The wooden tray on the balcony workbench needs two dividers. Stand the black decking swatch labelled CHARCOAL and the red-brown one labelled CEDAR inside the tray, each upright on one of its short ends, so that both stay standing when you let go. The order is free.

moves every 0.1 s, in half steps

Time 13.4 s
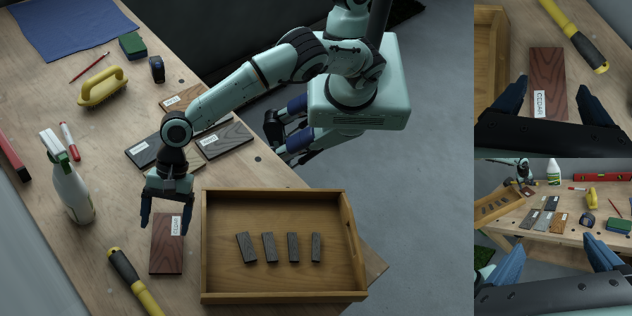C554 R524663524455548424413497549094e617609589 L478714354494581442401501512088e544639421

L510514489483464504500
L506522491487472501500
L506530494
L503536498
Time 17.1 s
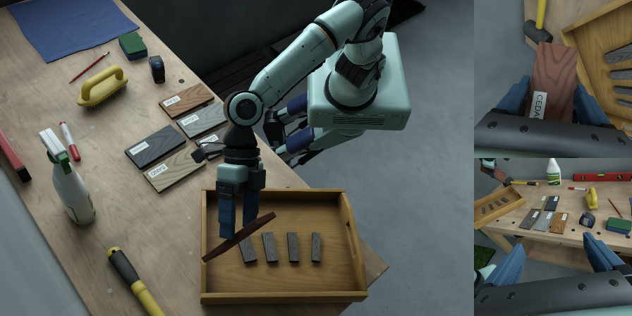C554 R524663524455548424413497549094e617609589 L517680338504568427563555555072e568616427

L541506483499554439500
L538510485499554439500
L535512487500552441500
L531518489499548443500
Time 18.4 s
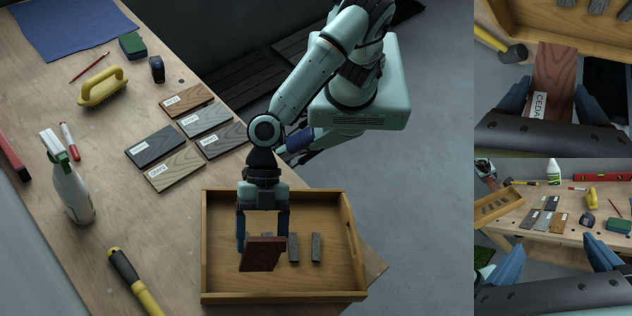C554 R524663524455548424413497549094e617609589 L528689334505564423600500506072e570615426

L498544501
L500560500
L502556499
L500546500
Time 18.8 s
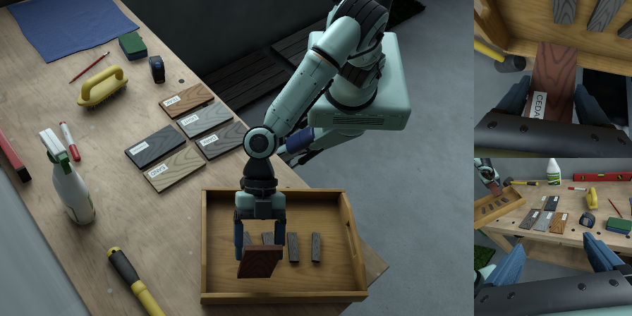C554 R524663524455548424413497549094e617609589 L528699333505564423600500506072e567618423

L499540503
L498530501
L500522500
L500512500
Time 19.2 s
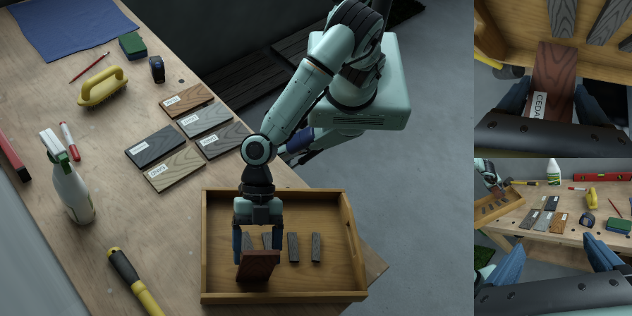C554 R524663524455548424413497549094e617609589 L527704334505564423600500506072e565621421

hold
hold
hold
L502506499503500501522
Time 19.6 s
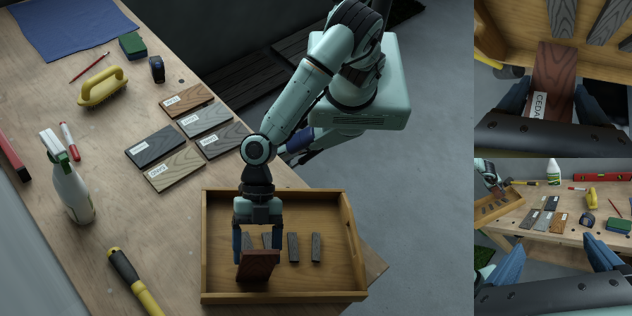C554 R524663524455548424413497549094e617608589 L527704334505564423600500506073e565621421

hold
hold
hold
L499494513
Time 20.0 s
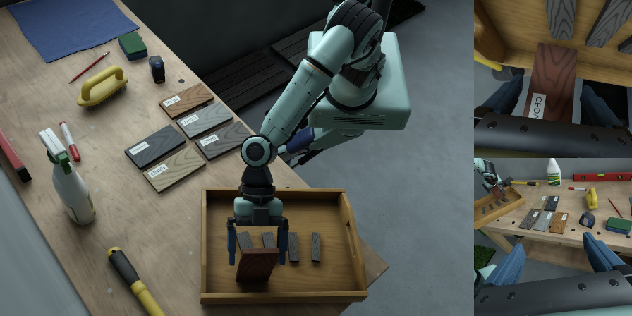C554 R524663524455548424413497549094e617609589 L528705334505564424600500506094e565621421

L498484530
L495472548
L496462557
L497456559
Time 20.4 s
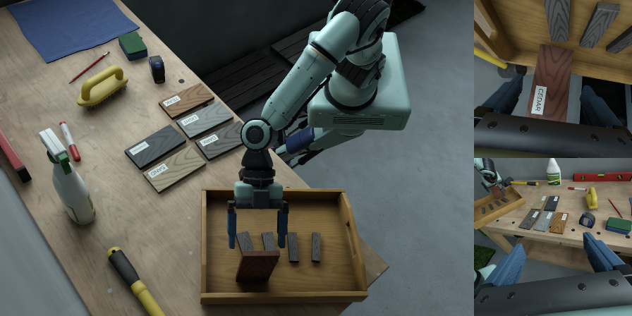C554 R524663524455548424413497549094e617609589 L527700342504564424600500506094e568617425

L496454553
L499464539
L499480520
hold
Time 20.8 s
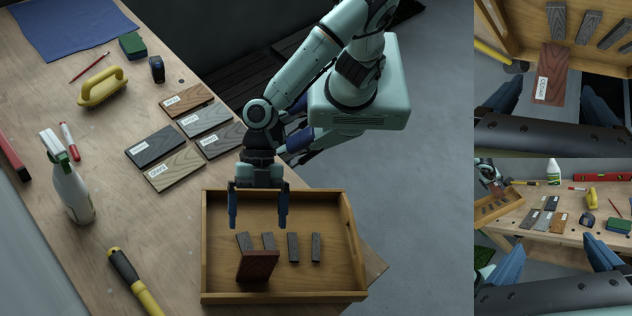C554 R524663524455548424413497549094e617609589 L527694349505564424600500506094e572612430

L500500500
L500500500
hold
L497494509499498506486
L491488530499494513500
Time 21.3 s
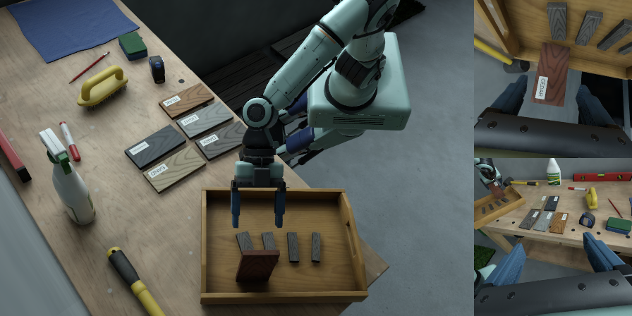C554 R524663524455548424413497549094e617609589 L526693349504564424600502507080e572612431

L480482546502488525500
L474484555503482538500
L465486556505474552500
L458492560507468559500
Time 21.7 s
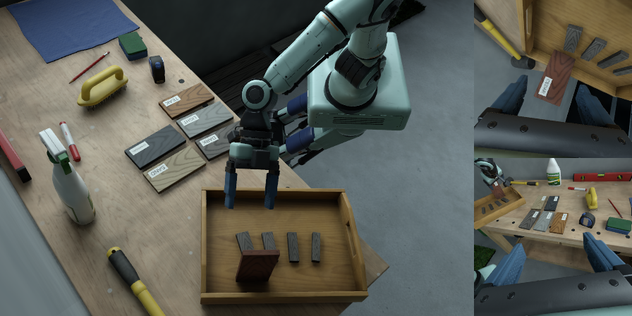C554 R524663524455548424413497549094e617609589 L521690359497566425594527519080e575609435

L449494566511466565500
L445496571514464567500
L438498578517462567500
L435502580520462568500
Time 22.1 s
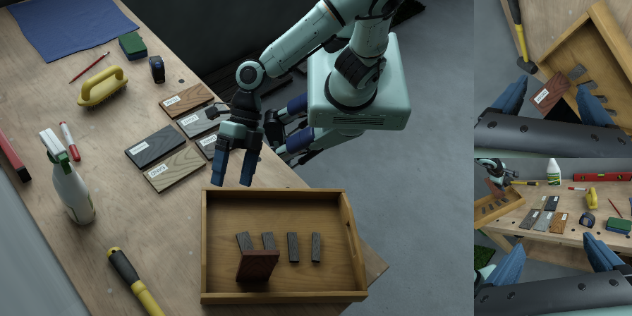C554 R524663524455548424413497549094e617609589 L511690373485569429568559543080e577607437

L431504582523460566500
L428508584525460565500
L426512585527458561500
L426516585529458560500
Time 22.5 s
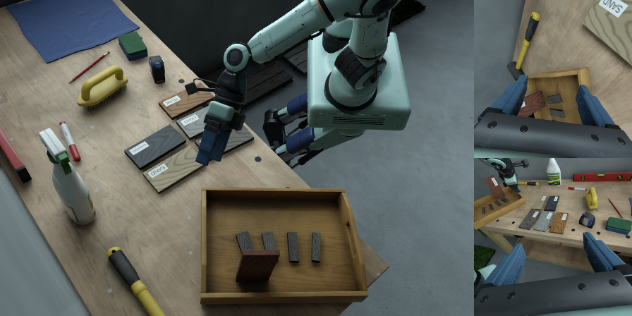C554 R524663524455548424413497549094e617609589 L498691388474571435527570566080e575608438

L426518585533458559500
L425522584535458558500
L428526580536456556500
L431532578539456553500
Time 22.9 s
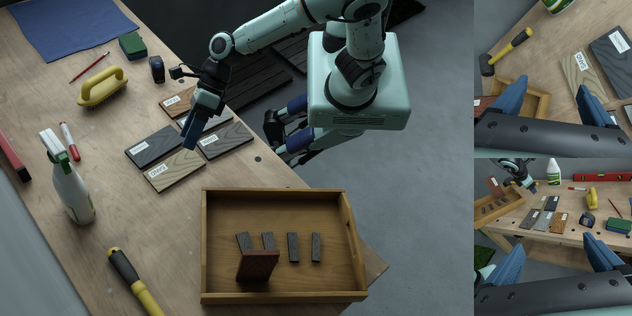C554 R524663524455548424413497549094e617609589 L484696404465574442483555581080e568610436

L436536574542456551500
L440540569543456548500
L447542562543456544500
L454544554539458539500
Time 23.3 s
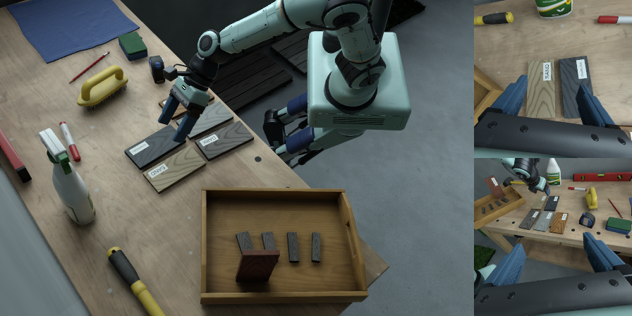C554 R524663524455548424413497549094e617609589 L473703416457576452447522582080e560615435

L462544544535464532500e464528488
L471548536527472523500
L478550526520482516500
L485550517
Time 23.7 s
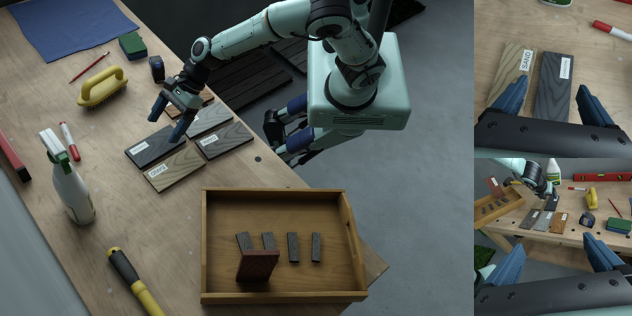C554 R524663524455548424413497549094e617608589 L468712422454578457433501574080e554620433

L491538508
L498522504
hold
hold
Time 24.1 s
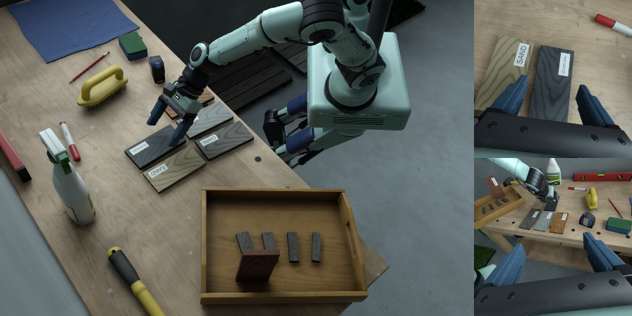C554 R524663524455548424413497549094e617608589 L468716423453578457433500574080e551623433

hold
hold
L490512495
L485524491
L485534491
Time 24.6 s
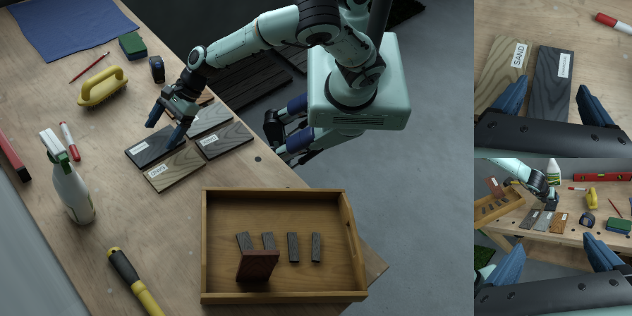C554 R524663524455548424413497549094e617608589 L466718422453578457433500574080e549624432

L488534493
L493530497
L499524498
L500516500
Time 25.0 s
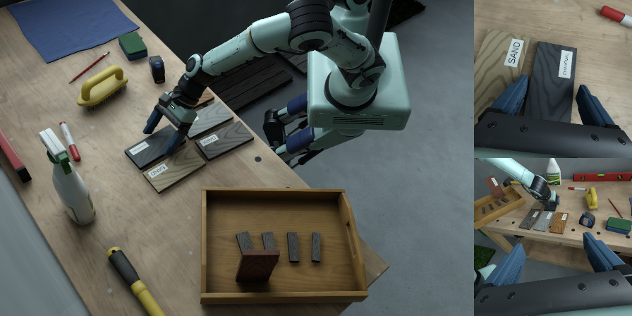C554 R524663524455548424413497549094e617608589 L465724421453578457433500574080e546628431

hold
hold
hold
L500500500500500500460
L500500500500500500460
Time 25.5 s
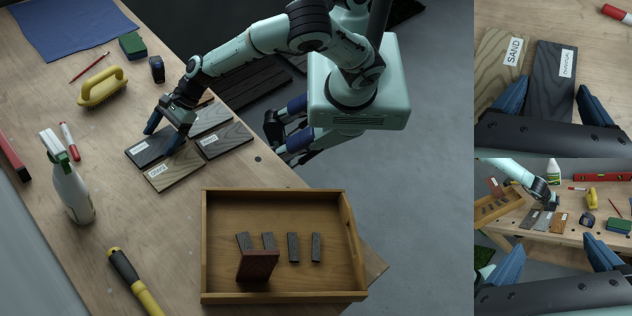C554 R524663524455548424413497549094e617608589 L465724421453577457433500574072e545628431

L500500500500500500460
L500500500500500500490
L500494500500500500490
L502470499500500500490
L505438497
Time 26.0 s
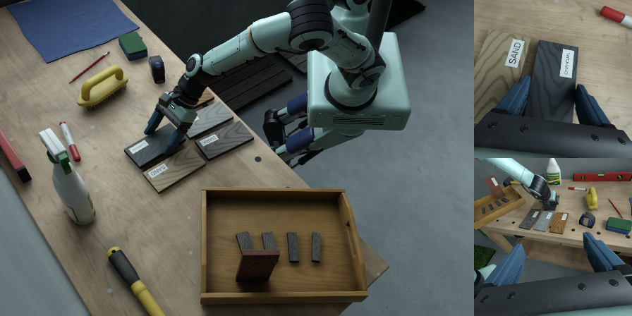C554 R524663524455548424413497549094e617608589 L465722421454578457433500574072e546627432

L512410490492506495500
L521398482485514488500
L528402473474524478500
L533412467467532471500
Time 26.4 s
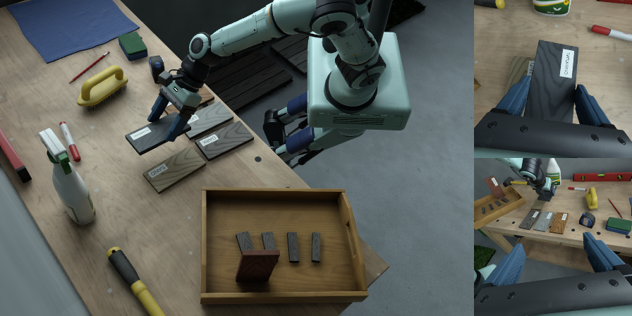C554 R524663524455548424413497549094e617608589 L469704418456577454441514580072e555618434

L541422460460540464500
L546428454456546457500
L555434448455546453500
L560440442458546449500
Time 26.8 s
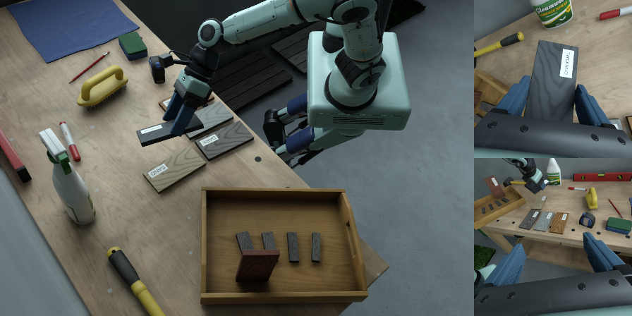C554 R524663524455548424413497549094e617608589 L478691409462574445473548583072e564612436

L565448439458546446500
L567456438461546442500
L569464437462544441500
L568470435466542439500
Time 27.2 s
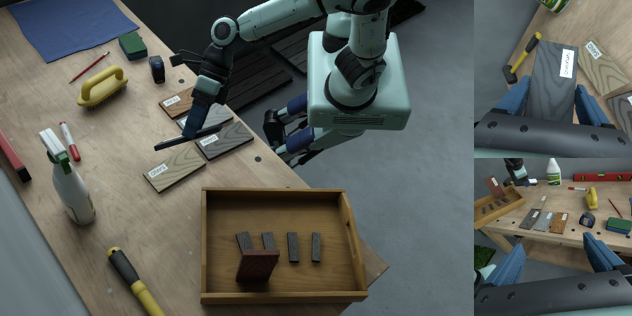C554 R524663524455548424413497549094e617608589 L490683397471572436518569570072e573608438

L569476437467542438500
L569482437471542436500
L568488440473542436500
L565494442477540434500
